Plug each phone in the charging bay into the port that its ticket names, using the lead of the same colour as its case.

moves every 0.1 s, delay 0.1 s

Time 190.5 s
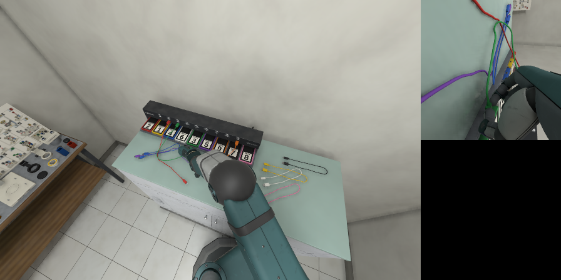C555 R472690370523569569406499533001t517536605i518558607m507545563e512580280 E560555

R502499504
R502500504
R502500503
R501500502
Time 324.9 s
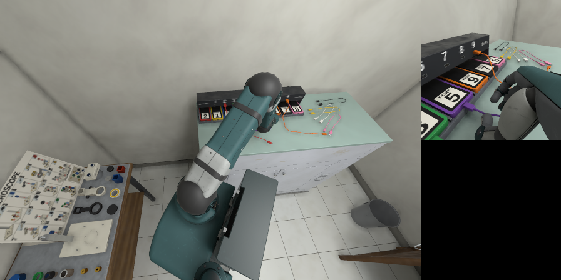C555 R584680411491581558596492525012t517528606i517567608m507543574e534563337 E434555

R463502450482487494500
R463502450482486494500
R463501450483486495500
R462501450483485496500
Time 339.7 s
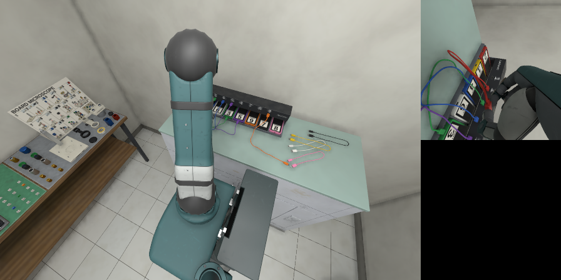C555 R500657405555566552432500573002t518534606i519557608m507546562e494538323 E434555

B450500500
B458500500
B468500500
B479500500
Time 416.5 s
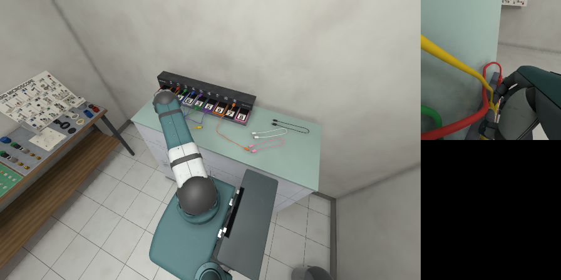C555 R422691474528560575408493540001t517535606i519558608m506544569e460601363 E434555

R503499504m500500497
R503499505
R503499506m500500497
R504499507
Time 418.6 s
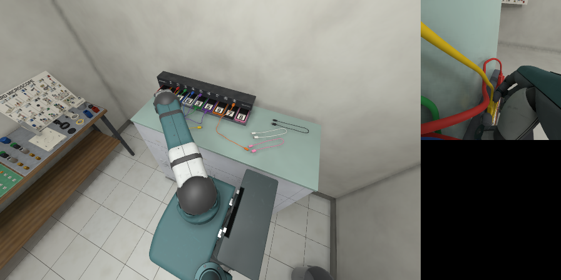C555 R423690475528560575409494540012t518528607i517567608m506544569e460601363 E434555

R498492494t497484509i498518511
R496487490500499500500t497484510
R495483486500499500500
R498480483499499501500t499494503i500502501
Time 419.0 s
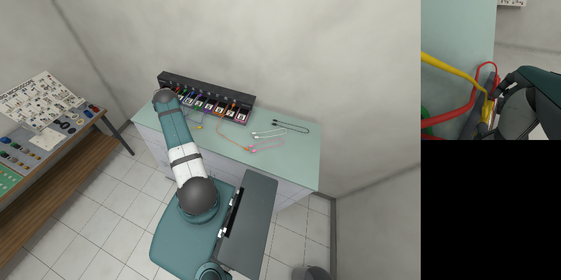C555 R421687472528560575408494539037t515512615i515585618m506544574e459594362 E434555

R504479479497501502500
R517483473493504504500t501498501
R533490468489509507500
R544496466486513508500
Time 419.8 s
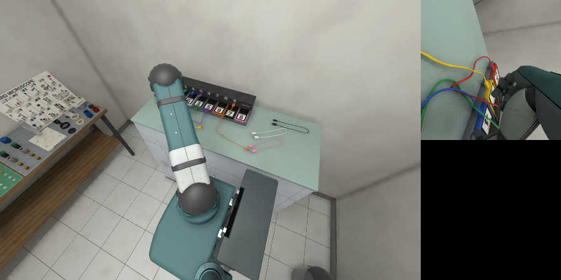C555 R445679446530582550422491562042t515508618i515586618m506544574e471565352 E434555

R550499464486518509500
R550499464487519508500
R550499464487519508500
R550499464487521509500
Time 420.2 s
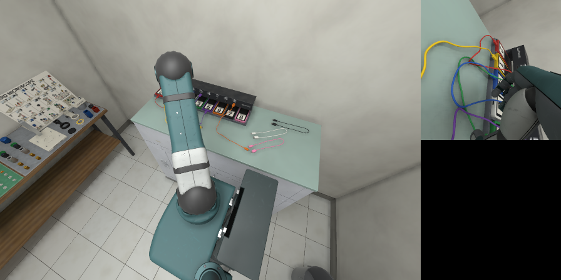C555 R464679429528592526441495581042t515508618i515586618m506544574e480555346 E434555

R550499464488522509500
R550499464488522508500
R550499463489523508500
R545499467490522507500
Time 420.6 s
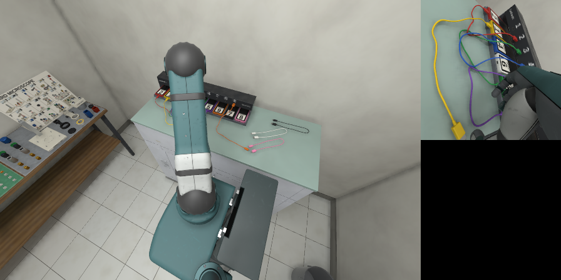C555 R484678413520598502469504595042t515508618i515586618m506544574e489548339 E434555

R537499474492518506500
R525499484495512504500
R512500493
R505501498499501500500
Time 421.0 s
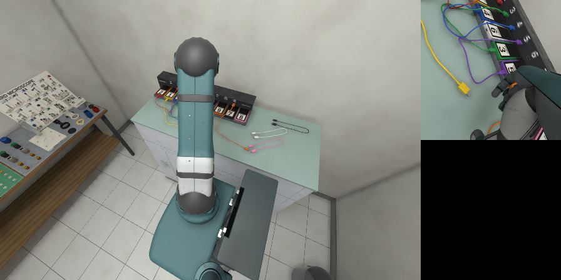C555 R495678403511599490491511599042t515508618i515586618m506544574e493546336 E434555

hold
hold
hold
B501500500
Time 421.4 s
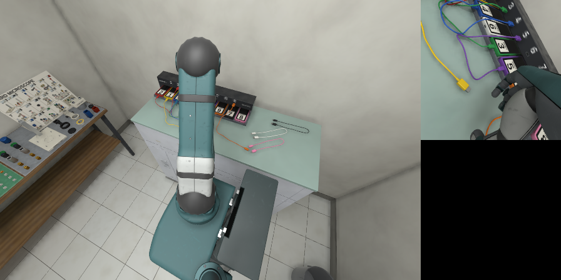C555 R496678403511599490491511599042t515508618i515586618m506544574e494546336 E434555

B509500500
B522500500
B531500500
B528500500
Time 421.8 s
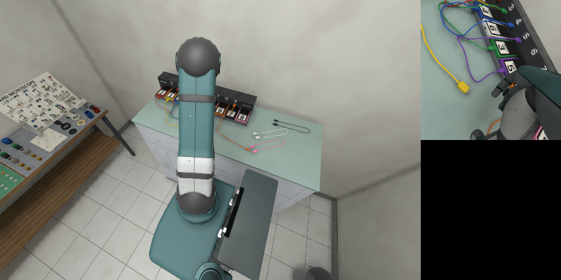C555 R496678403511599490491511599042t515508618i515586618m506544574e491546338 E434555

B515500500
hold
hold
hold
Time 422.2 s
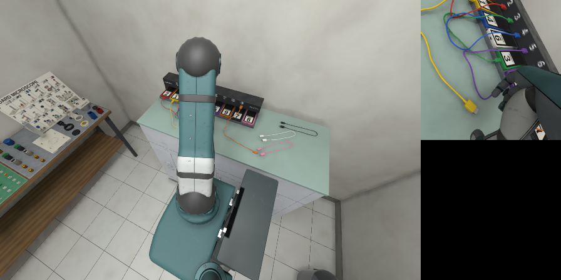C555 R496678403511599490491511599042t515508618i515586618m506544574e493546337 E434555

R496500501
hold
hold
hold
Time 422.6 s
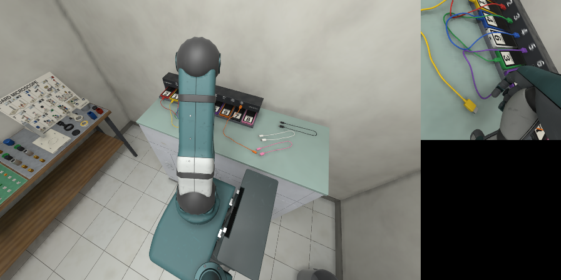C555 R496678403511599490491512599042t515508618i515586618m506544574e494546336 E434555

hold
hold
hold
R498509499500499500500
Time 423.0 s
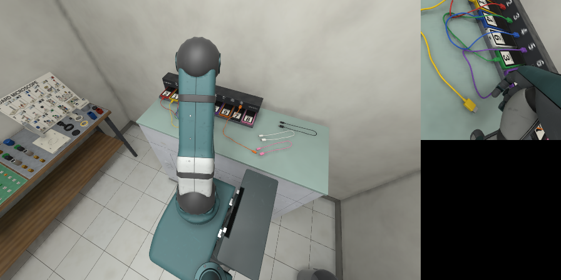C555 R496678403511599490491512599042t515508618i515586618m506544574e494546336 E434555

R495518498500498500500
R494523499
R495524499500498500500
R497521499
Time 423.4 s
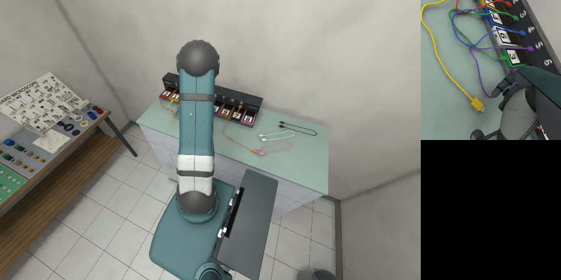C555 R495685402512599490489512599042t515508618i515586618m506544574e493551342 E434555

R498516499
R499512500
R500509500t500503496i500497496
R500506499501500500500t500505500i500495500
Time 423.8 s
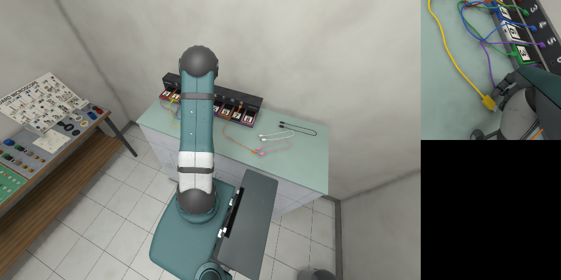C555 R494692402512599490488512599042t515508617i515585618m506544574e493555346 E434555

R500506498502500500500t500511499i501490499m500500497
R501507497502500500500t501516497i502484497
R501509496502500500500t501516496i502484496m500500497
R501508496502500500500t501511496i501488497m500500497
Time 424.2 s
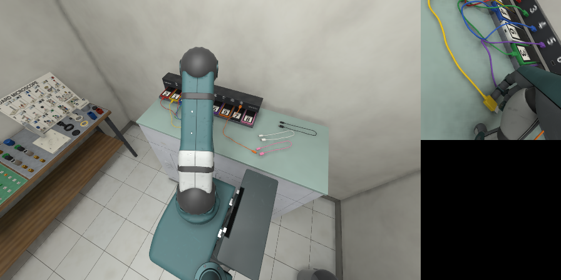C555 R494694402512599493488508599021t516522614i516571614m506544571e493556348 E434555

R501507497502500500500t501507494i501494493m500500497
R501506498501500500500t500489495i499512495m500500504
R501504500501500500500t500489496i499514496
R500501503t500489498i499510500
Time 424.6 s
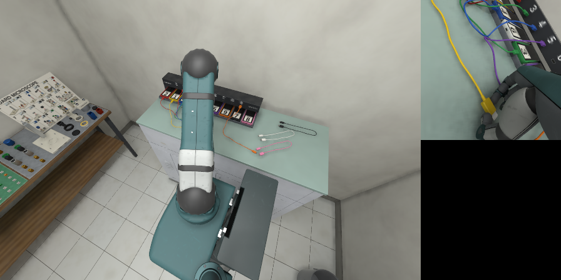C555 R494696402512599496488505599017t516525608i517570607m506543571e493558349 E434555

R500500503501500500500t500497498i500502501
R500500503501500500500t500505498i500494500m500500499
R500501503502500500500t500511497i501490498m500500497
R500501503t501514497i502487497
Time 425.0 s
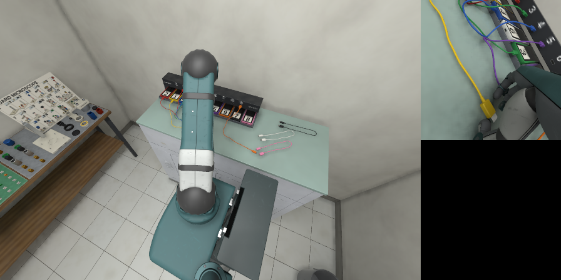C555 R494696403512599498488503599021t516522605i517572606m506544573e493558350 E434555

R500501503502500500500m500500497
R500500503502500500500t501509498i501492498m500500497
R499501502t500494503i499504504m500500504
R499501502501500500500t500495502i500499502m500500503
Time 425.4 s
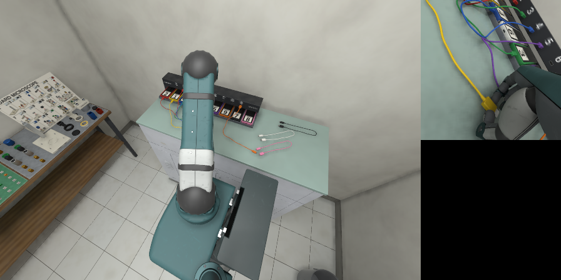C555 R494696404512599501488501599005t517533604i518562604m506544569e493559350 E434555

R500501503t501502499i501494498m501500500
Rt501512495i502486494m500500497
R500500501500498499500t501509497i501491497m500500497
R499500501502489492500t501506498i501493499m500500497
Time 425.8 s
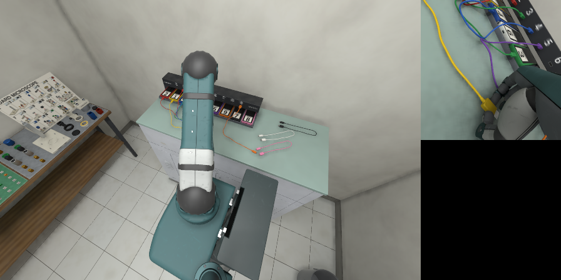C555 R494696405512599502488500599005t518531605i519559605m507544570e493559350 E434555

R499500500504480485500i501494499m500500497
R499501500505477482500t500504498i501495498m500500497
R499501500507477481500t499502499i501496499m500500497
R499502499508479481500t499500499i501497499m500500497
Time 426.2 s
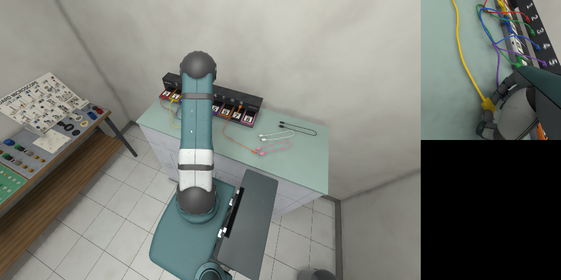C555 R494696406531594514462499592004t519533606i518560607m507544566e492560351 E434555

R499502499509481482500t499498500i500497499m500501498
R499502499511483483500i500498500m500501500
R500502498512485484500t499498500i500499500m500500502
R500502498513487484500m500500503
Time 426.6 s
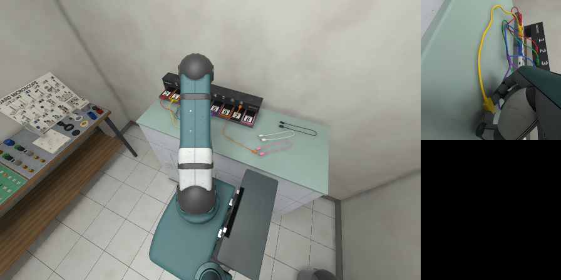C555 R494695407546580537438499579006t518531605i518559607m507544564e490564354 E434555

R500502499513489485500m500499504
R500502500508493491500t500502500i500498500
Rt500503500i500497500m499500500
Rt501503500m500501498
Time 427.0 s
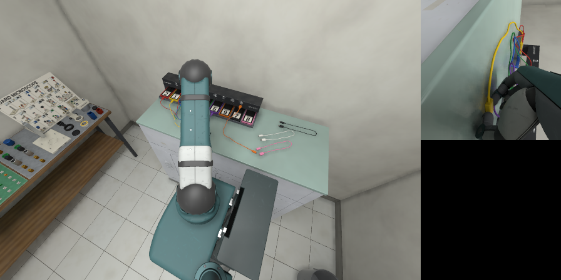C555 R494695407552566554428500570005t517531606i518559606m507543568e489569357 E434555

Rt501501500m500500497
Ri500498499m500500499
R500500501t501499500
Ri500498500m500500502
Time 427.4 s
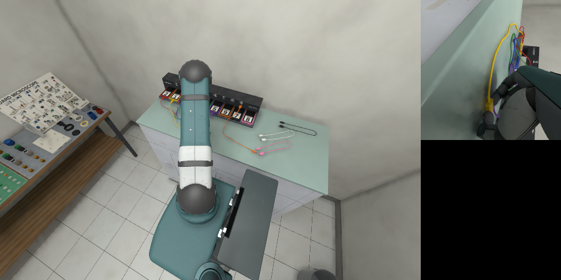C555 R494695407552566554428500570005t517531606i518559607m506544566e489569357 E434555

hold
Rm500500502
hold
Ri500499500
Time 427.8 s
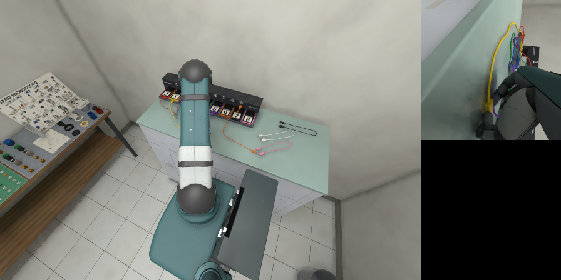C555 R494694407552566554428500570006t517531606i518559607m506544568e489569357 E434555

Ri500501500m500500499
Rt500497501i500503500
hold
Rt500498500
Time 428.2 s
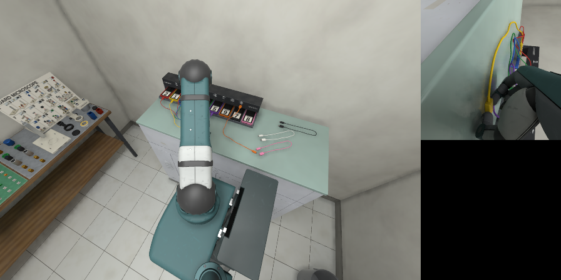C555 R494695407552566554428500570009t517529606i518561607m506544567e489569357 E434555

hold
R499501498
R497502496500499500500t500499500
R497502496
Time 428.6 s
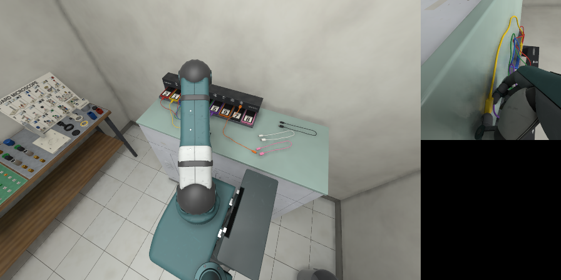C555 R494695406552566554428500569010t517528606i518562607m506544567e489569357 E434555

hold
hold
hold
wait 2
R498502497502500500500i500499500
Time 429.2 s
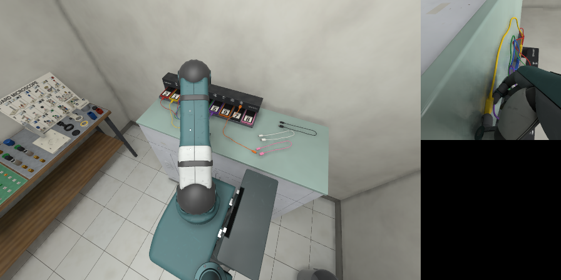C555 R493695406552566554428500569010t517527606i518562607m506544567e489569357 E434555

R497502495504500501500t501505500i500496500m500500507
R498502496
Rt501503500i500500501
Rt502506498i501494497m500500501
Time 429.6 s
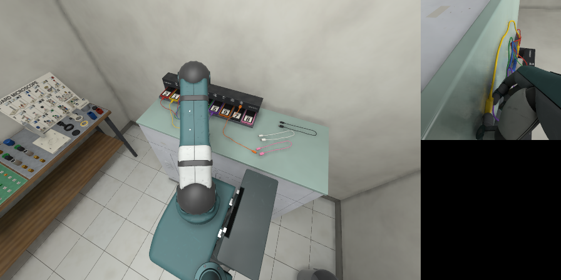C555 R492695405551564557428496569007t516530606i518560608m506543573e488570358 E434555

R500502500500500500500t503513494i503487492m500500497
Rt503519490i504481488
R500501500i503484490m500500497
R500497500498500499500t504520489i503482490m500500497
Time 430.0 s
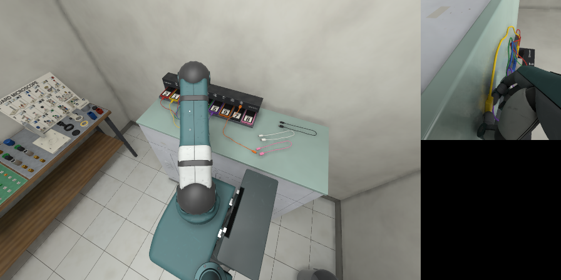C555 R492695405551564557428496569004t516532606i519558606m506543571e488570358 E434555

R500492501496499498500t504520488m500500497
R500485501t503519489i503483491m500500497
R500480500t503515491i503487493m500500497
R500478500t502511493i502490495m500500497
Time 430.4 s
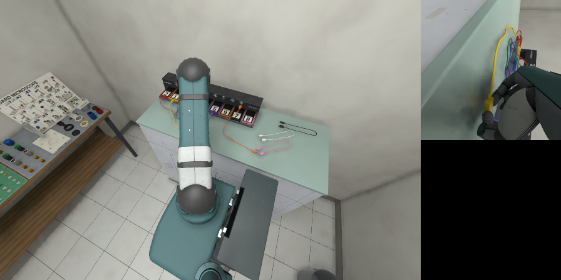C555 R492690405552566555427500568004t517532607i519558607m507544567e488563353 E434555

R500481500t502509494i502492496m500500497
R500488500t501509494m500500497
Rm500501498
hold
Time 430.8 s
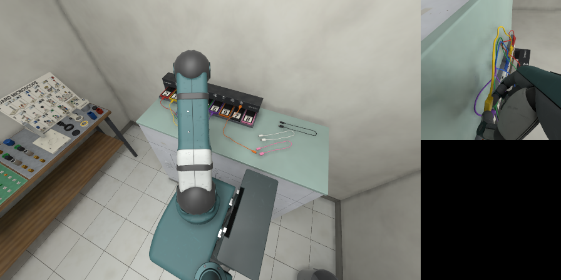C555 R492684405552566555427500568004t517532607i519559608m507544563e488558349 E434555

hold
R492502506500498500500
R484505511500496500500
R476508517500495500500
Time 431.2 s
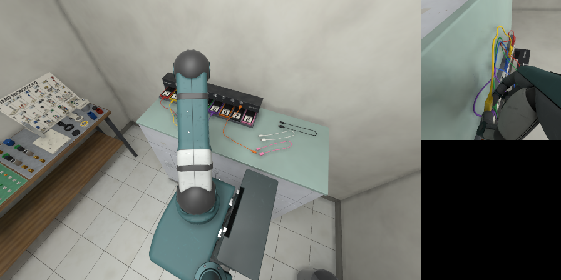C555 R490684407551566556426500567004t517532607i519559608m507544563e486559350 E434555

R471509520500494500500
R470509520500494500500
R473511517500495500500t501511493i501489495
R481513511500496500500t502513492i502487493
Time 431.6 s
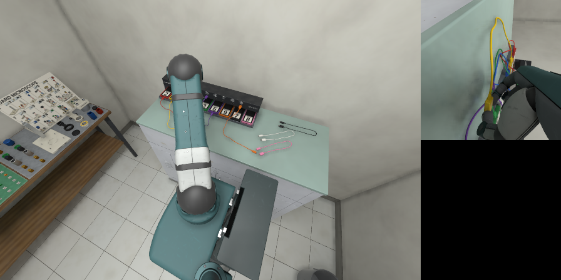C555 R479688415546565560421500561004t517532607i519559608m507544563e481564353 E434555

R490515504t502515490i502486492
R496513500t502512493i501489494m500501499
R499509500t501507496i498493496
R499505500t501502499i500497499m500499500
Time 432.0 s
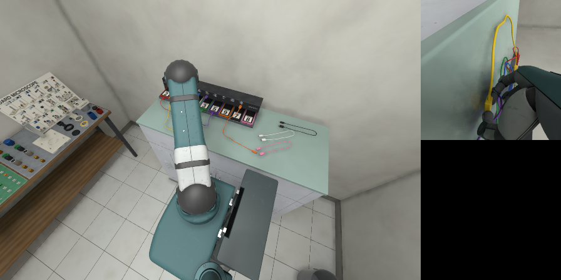C555 R475694417545566561419500559004t517533607i521558608m506545562e479569356 E434555

R499504499t500499500i501501500m500499501
R497503496t500496501i502503500
R495503492499499500500t500496500i501504501
R496503493i501503501
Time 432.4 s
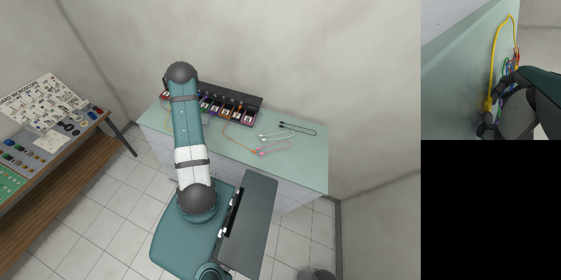C555 R474694416544566562419499558007t517530608i521560607m507544563e478569356 E434555

Rt500499499i501503501
Rt500501499
Ri501503502
Rt500501500
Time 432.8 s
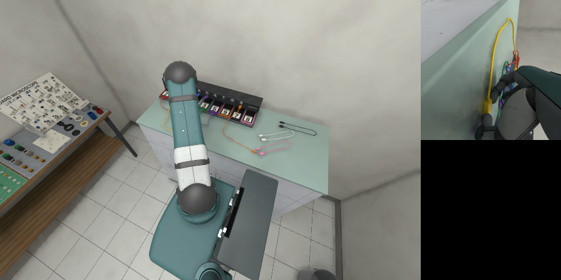C555 R473694415543566562419499558009t517528607i521561606m507544563e478569356 E434555

Ri501504503
R500504498500500499500
R499504497502500500500i502504503
R499504495503500501500t500506499i498500502m500499511
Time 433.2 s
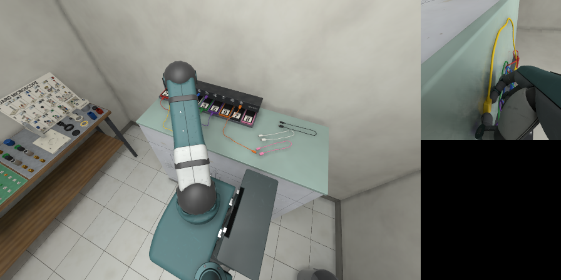C555 R473694415543565562418499558009t517529607i522561607m507544563e477570357 E434555

Ri497497501
R500504498500500500500i497495500
Rt501502498i499496498
Rt503510494i502490494m500500498
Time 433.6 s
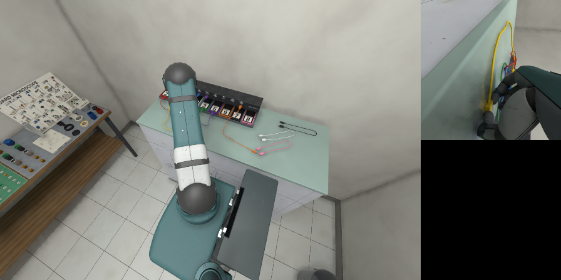C555 R473694414542564564419496558005t516532607i518561608m507543574e477571357 E434555

Rt504518489i504484489m500500497
R501501499t504520489i504483489m500500497
R500497500498500499500t504521488i504482489m500500497
R500491500496499498500m500500497
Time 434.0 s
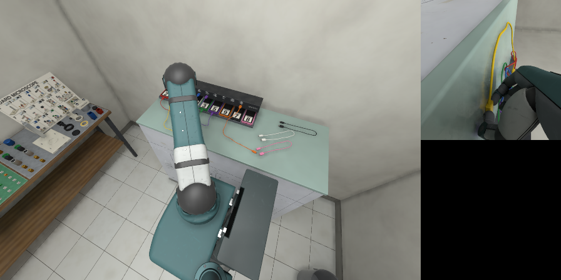C555 R473695414542565564419497558004t516533606i518560607m507543571e478570357 E434555

R500484500t503519489i503483491m500500497
R500480499t502516491i503487493m500500497
R500479500t501511494i501490496m500500497
R500481500t501509495i498492496m500500497
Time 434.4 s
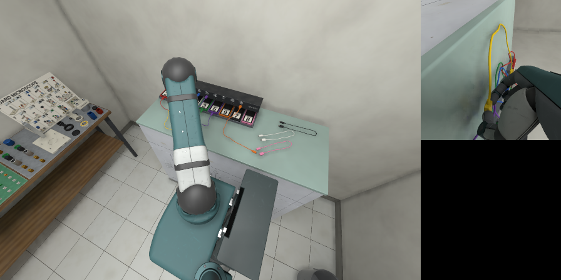C555 R473688414543566562418500557003t517533607i523559608m507543567e478562352 E434555

R501488500t502509495m500500497
Rm500501498
hold
hold
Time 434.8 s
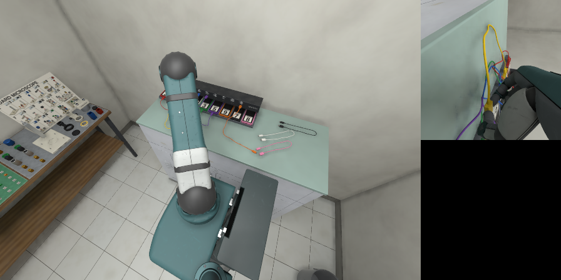C555 R473684414543566562418500557004t517533607i518560608m507544563e479560350 E434555

hold
R493498511500499500500
R486496523500498500500
R479493533499497499500
